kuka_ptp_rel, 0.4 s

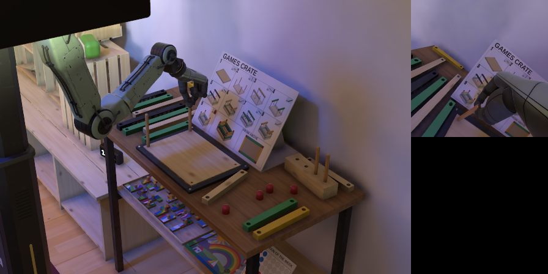R joints -13 11 105 -9 -80 13, 633 116 141, 0 0 -100, 100 -2 0, 0, tips 15 47 148, 25 65 150, 8 54 85, -14 51 75. Torso joints 745. Base. Camera -604 -1616 1289, 51 68 -52, 80 -60 0

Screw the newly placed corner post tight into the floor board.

PTP_REL {A1 -0.12, A2 0.02, A3 -0.10, A4 -0.10, A5 0.04, A6 0.10}
SET_thumb({thumb_x 0.1, thumb_y -10.5, thumb_z 2.1})
SET_index({index_x -1.9, index_y 10.5, index_z 2.9})
